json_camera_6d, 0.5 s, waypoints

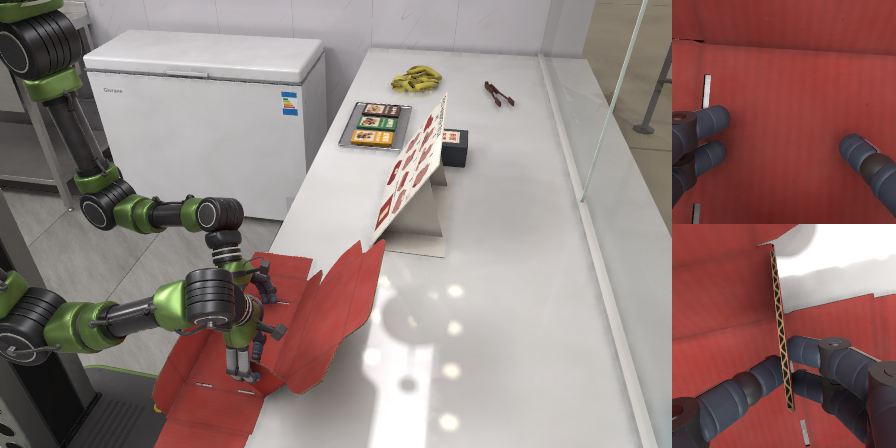R -154 270 975, 7 86 50, -31 50 -81, 0, tips 0 -6 142, 12 9 144, -12 10 144. L -160 193 1153, 43 75 50, -22 62 -75, 67, tips 0 43 145, 12 -40 147, -12 -43 146. Base. Camera 1661, -1 -80 -60
{"right": {"position": [-0.154, 0.270, 0.975], "rotation": [0.946, 0.099, -0.307, -0.315, 0.495, -0.810], "gripper": 0.000, "thumb": [0.000, -0.006, 0.142], "index": [0.012, 0.009, 0.144], "middle": [-0.012, 0.010, 0.144]}, "left": {"position": [-0.160, 0.193, 1.153], "rotation": [0.877, -0.210, -0.432, -0.220, 0.624, -0.750], "gripper": 0.067, "thumb": [0.000, 0.043, 0.145], "index": [0.012, -0.040, 0.147], "middle": [-0.012, -0.043, 0.146]}, "base": [0.000, 0.000, 0.000]}

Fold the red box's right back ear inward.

{"right": {"position": [-0.160, 0.272, 0.992], "rotation": [0.866, 0.024, -0.499, -0.456, 0.448, -0.769], "gripper": 0.000, "thumb": [0.000, 0.000, 0.139], "index": [0.012, 0.002, 0.142], "middle": [-0.012, 0.004, 0.142]}, "left": {"position": [-0.164, 0.201, 1.162], "rotation": [0.883, -0.190, -0.429, -0.222, 0.636, -0.739], "gripper": 0.064, "thumb": [0.000, 0.041, 0.145], "index": [0.012, -0.041, 0.147], "middle": [-0.012, -0.040, 0.147]}, "base": [0.000, 0.000, 0.000]}
